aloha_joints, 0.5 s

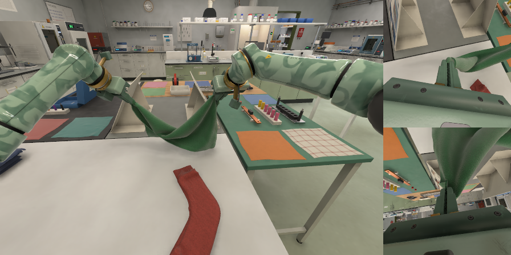R joints 123 16 -105 56 -108 59 -164, 779 -107 1099, 71 18 -68, -25 97 -1, 3. L joints 98 31 -52 65 91 -90 32, 754 237 1098, 66 -25 -71, -36 -93 -1, 3. Torso joints 239. Base. Head 0 30. Camera 201 0 1297, 86 0 -50, 0 -100 0
[1.707, 0.536, -0.906, 1.132, 1.589, -1.573, 0.551, 0.03, 2.140, 0.279, -1.840, 0.984, -1.876, 1.036, -2.868, 0.03, 0.239, 0.000, 0.000, 0.000, 0.001, 0.524]

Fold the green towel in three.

[1.748, 0.614, -0.842, 1.122, 1.706, -1.642, 0.445, 0.00, 2.206, 0.291, -1.830, 1.033, -1.878, 1.071, -2.850, 0.00, 0.239, 0.000, 0.000, 0.000, 0.001, 0.525]
